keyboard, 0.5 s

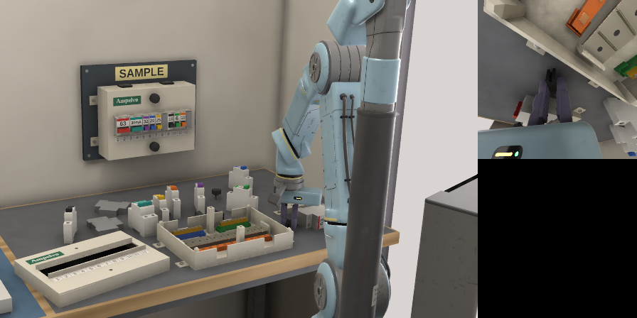R 135 595 1500, 0 100 0, -98 0 18, 12. Base. Camera 621, 1 28 96, 100 -4 0

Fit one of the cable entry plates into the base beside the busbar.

> r14 s1 e2 x5
